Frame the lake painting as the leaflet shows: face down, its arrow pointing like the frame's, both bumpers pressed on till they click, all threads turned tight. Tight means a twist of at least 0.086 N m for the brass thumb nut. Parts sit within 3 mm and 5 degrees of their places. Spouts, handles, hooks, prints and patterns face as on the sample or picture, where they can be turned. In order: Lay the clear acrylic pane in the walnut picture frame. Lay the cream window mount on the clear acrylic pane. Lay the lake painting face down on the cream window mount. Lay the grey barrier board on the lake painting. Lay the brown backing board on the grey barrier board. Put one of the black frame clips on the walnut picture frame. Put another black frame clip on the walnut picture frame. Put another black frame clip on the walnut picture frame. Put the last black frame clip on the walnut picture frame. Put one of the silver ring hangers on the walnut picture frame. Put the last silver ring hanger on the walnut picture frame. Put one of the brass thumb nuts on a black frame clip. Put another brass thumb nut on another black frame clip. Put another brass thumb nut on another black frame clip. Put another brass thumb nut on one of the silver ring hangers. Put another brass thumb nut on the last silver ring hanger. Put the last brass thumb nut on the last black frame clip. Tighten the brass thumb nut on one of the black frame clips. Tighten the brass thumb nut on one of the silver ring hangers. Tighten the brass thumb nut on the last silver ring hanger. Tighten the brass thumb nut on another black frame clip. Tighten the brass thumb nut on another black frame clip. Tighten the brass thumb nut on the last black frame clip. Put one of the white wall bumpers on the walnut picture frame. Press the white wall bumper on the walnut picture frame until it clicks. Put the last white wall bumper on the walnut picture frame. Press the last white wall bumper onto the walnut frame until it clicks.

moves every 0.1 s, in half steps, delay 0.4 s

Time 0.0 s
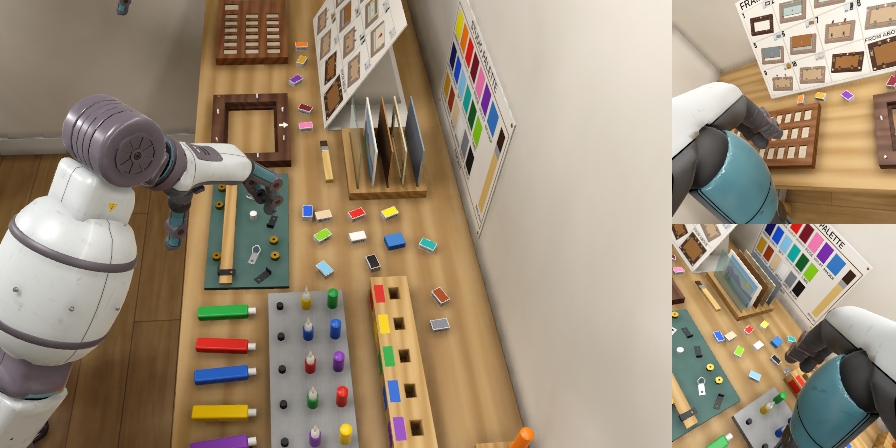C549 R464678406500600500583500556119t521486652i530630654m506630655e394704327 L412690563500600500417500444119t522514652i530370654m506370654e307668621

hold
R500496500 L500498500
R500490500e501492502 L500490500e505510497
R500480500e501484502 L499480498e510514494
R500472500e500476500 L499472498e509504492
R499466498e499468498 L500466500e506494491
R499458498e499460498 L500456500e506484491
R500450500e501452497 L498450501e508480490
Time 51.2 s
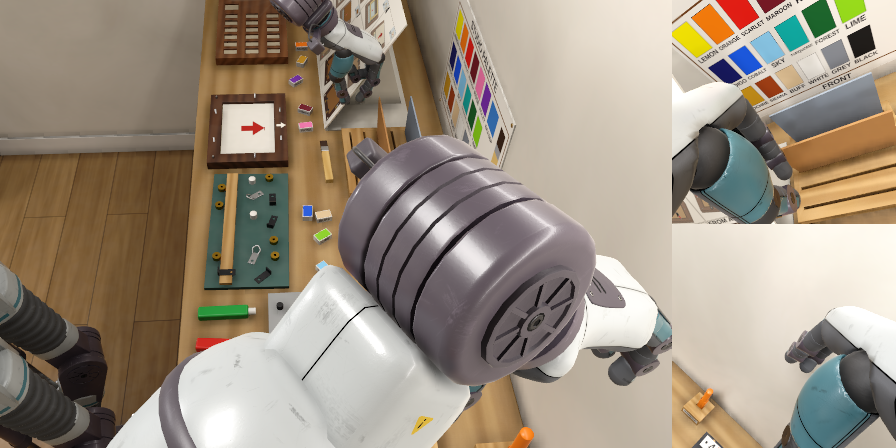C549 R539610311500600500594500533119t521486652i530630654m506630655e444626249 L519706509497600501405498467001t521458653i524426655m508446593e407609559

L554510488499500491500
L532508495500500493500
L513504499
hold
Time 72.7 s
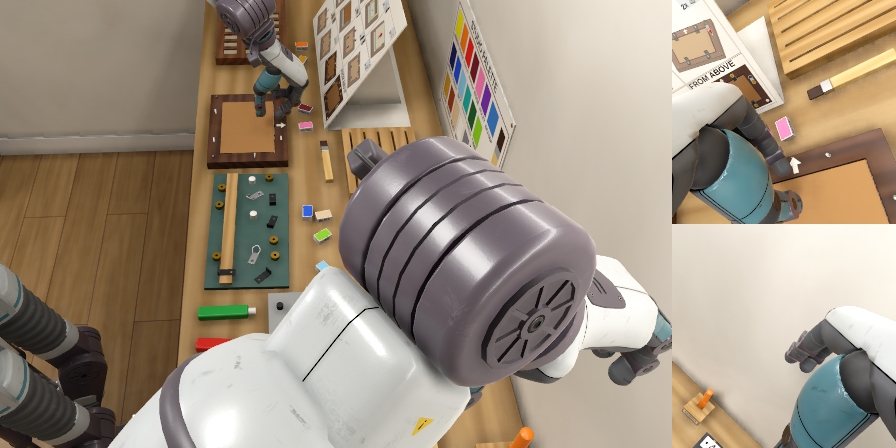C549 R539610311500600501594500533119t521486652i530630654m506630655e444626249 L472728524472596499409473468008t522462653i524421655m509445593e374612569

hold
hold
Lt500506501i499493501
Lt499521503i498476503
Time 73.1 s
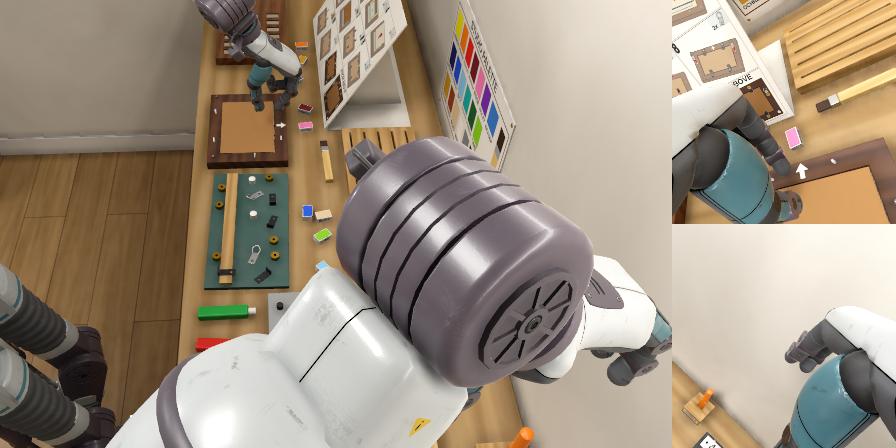C549 R539610311500600500594500533119t521486652i530630654m506630655e444626249 L472725524479598499407480468008t522462653i524421655m509445593e371612570

L500500500t500539501i498460500
Lt500543498i499458496
Lt501533496i500472495
hold
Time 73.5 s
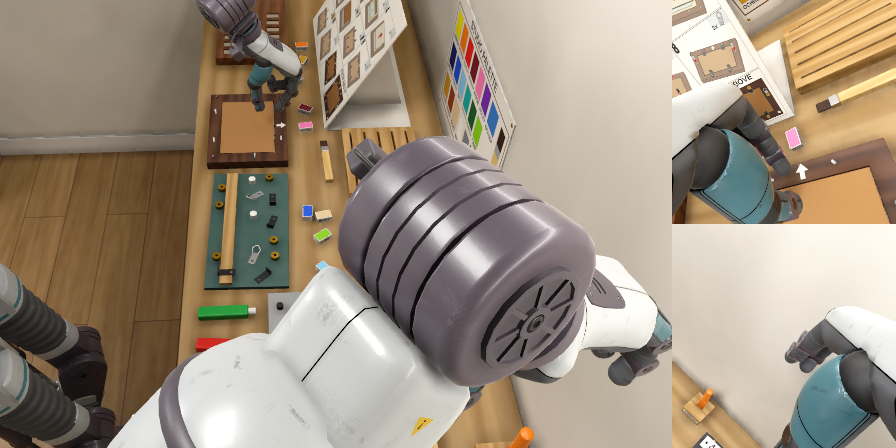C549 R539610311500600500594500533119t521486652i530630654m506630655e444626249 L472725524479598499407480468013t521465654i523418656m509445593e371612570

Lt500507498i500496499
hold
Lt500495501i500501500
L501498497500494500500t500491501i500505501
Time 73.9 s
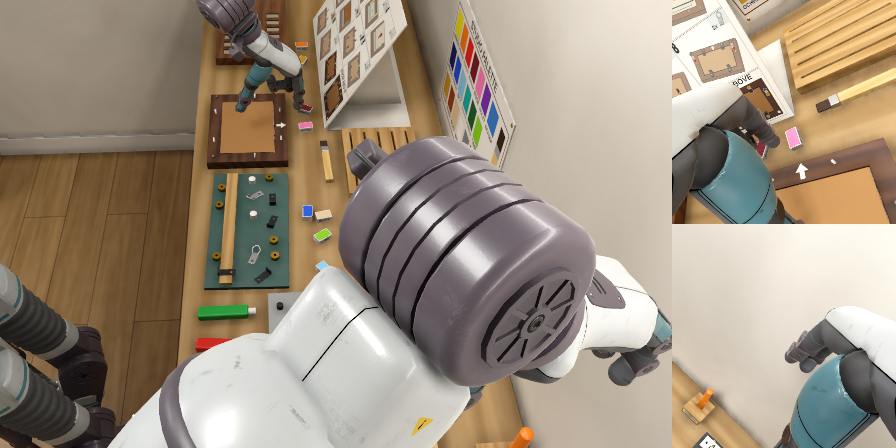C549 R539610311500600500594500533119t521486652i530630654m506630655e444626249 L472725524479598499407480468081t522510653i522372653m509445593e371612570

L499496494500484500500t500488501i500507502
L499492487503472501500t500489500i500509501
L499488479503462501500t500489500i500511501
L499486475503452501500t500489500i500511500e536506494
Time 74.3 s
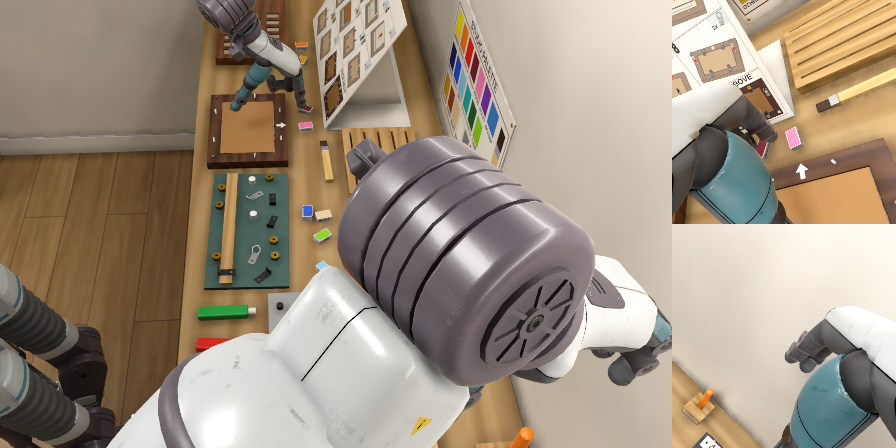C549 R539610311500600500594500533119t521486652i530630654m506630655e444626249 L472725524479598499408480467082t522511653i522372653m509445593e371612570

L499488475503446501500t500490500i500510500e544506492
L501490471503444501500t500490495i500511500
L501490471501444502500t501489487i500511494
L498496471499444503500t502490484i501511488
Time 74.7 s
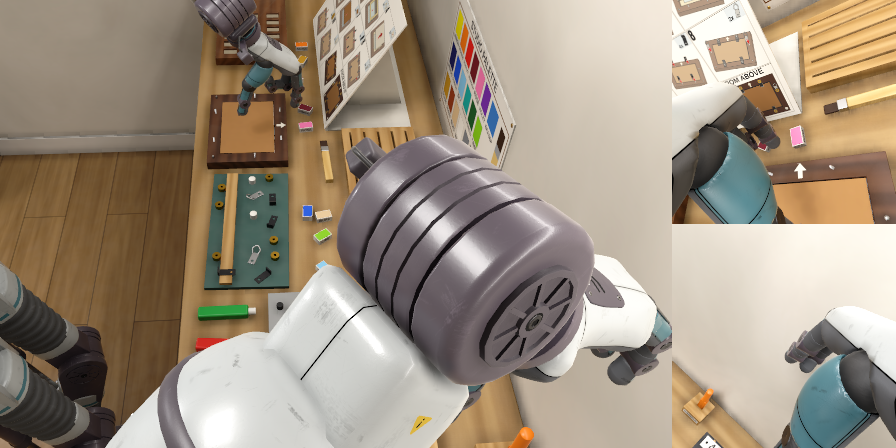C549 R539610311500600500594500533119t521486652i530630654m506630655e444626249 L471723521480598495418480446062t522497653i522384655m509445593e375614569

L500496469498444501500i502510483
L500498469498444501500t501494491i502509486
L500500469498444504500t500493495i502509492
L503502470496444505500t500490497i501510497e547516481
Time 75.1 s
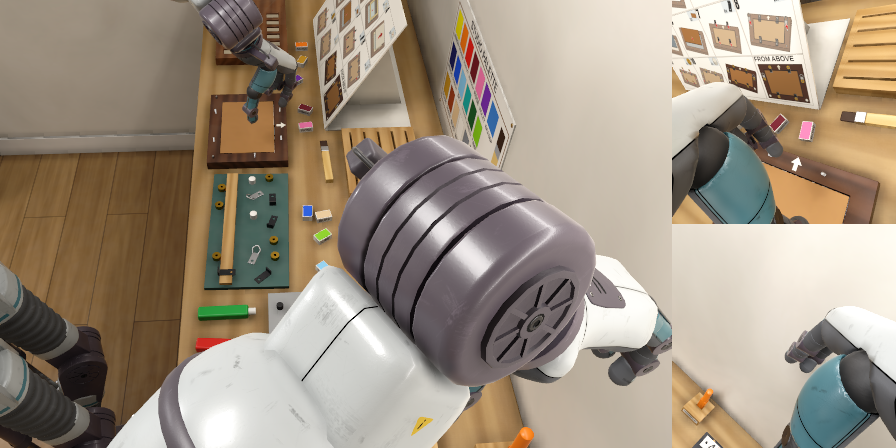C549 R539610311500600500594500533119t521486652i530630654m506630655e444626249 L471721515484598488448481417040t522482646i522399652m509445593e385617566

L503504470496444505500t500490499i501509499e545516482
L503504470497446507500t501494500i501505500e542520481
L502506468497446507500t501496500i501505500e539524479
L504504469497444507500t500496499i500505500
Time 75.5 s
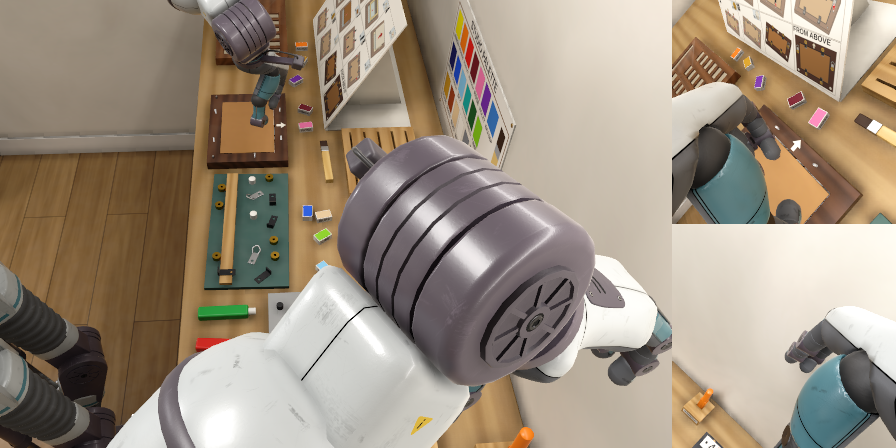C549 R539610311500600500594500533119t521486652i530630654m506630655e444626249 L471721508490597480487479403025t524474634i525411636m509445593e394622563

L502508468498444508500t500503499i500502499
L502510468500444512500t500496497i501508497m500500497
L506508468500444512500t500501500i500501500m499500500
L508508467501444513500t500497501
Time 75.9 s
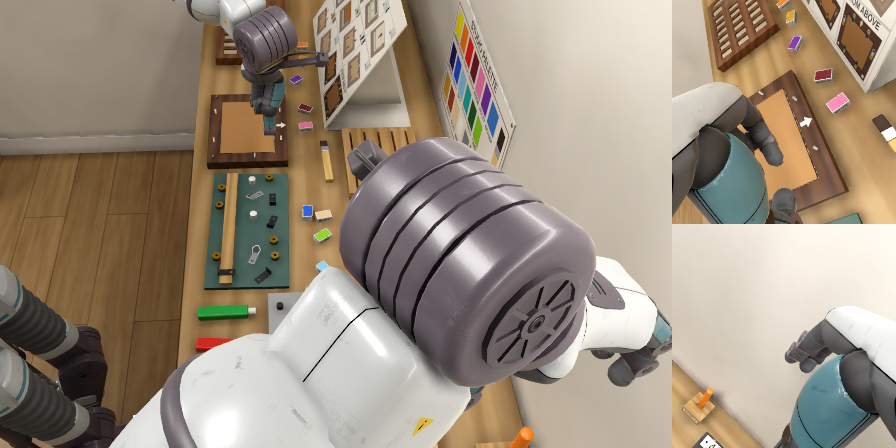C549 R539609311500600500594500533119t521486652i530630654m506630655e444626249 L472721501497597475529477407013t525466634i526419635m509445593e402626559

L504512469504444514500t500498502
L506510468506444513500t500496499i501504499m500500499
L505512466506444513500t501490495i502511495m501501496
L506510468507444512500t500499500i500499500m501500500e524520478
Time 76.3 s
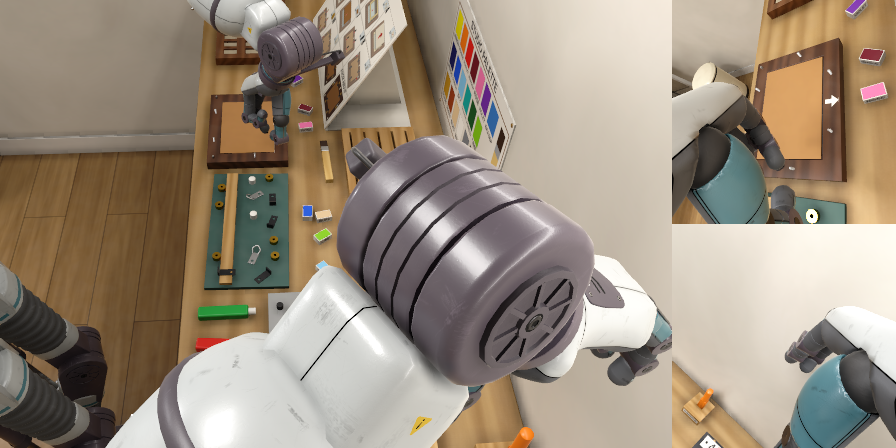C549 R539610311500600500594500533119t521486652i530630654m506630655e444626249 L473723494501597474567481428009t524464632i527424634m508445592e409633553

L504512469510446513500
L507512470510446513500t499504503m500500503
L507514470509444511500
L508514467511446510500
